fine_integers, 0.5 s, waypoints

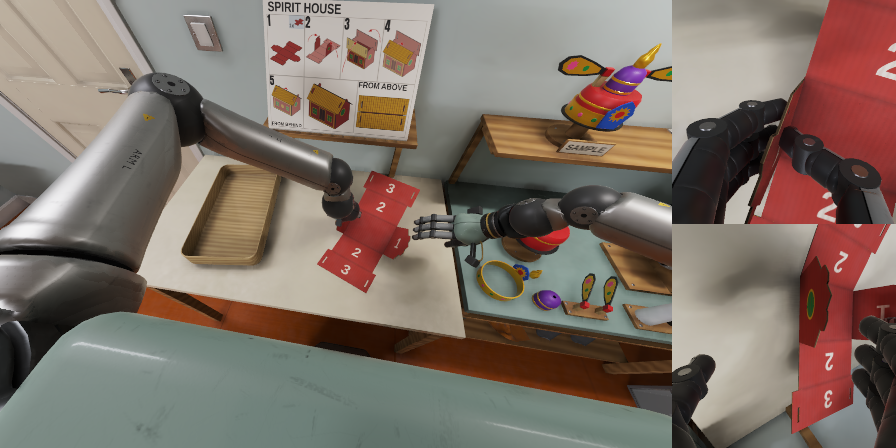R 505 -214 150, 24 51 -83, -6 86 51, 110, tips 0 -65 145, 23 64 147, 0 63 146, -23 63 146. L 589 50 106, 54 -5 -84, -15 -99 -4, 0, tips 0 4 143, 23 -5 146, 0 -9 147, -23 -15 144. Base. Camera 125 10 702, 56 9 -82, 16 -99 0
50507,-21439,15041,84,27890,7812,11023,0,-6457,14463,2303,6437,14662,0,6336,14649,-2303,6330,14645,58872,4970,10612,29984,-2489,8940,0,0,411,14269,2303,-544,14588,0,-890,14654,-2303,-1473,14363,0,0,0

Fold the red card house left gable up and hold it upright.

44307,-18036,11752,-2767,27439,5092,11117,0,-6469,14445,2303,6397,14631,0,6297,14636,-2303,6293,14631,57648,5555,10530,29276,-2081,10438,33,0,-1298,13363,2303,830,13873,0,1401,13455,-2303,-918,14167,-2,-2,-2
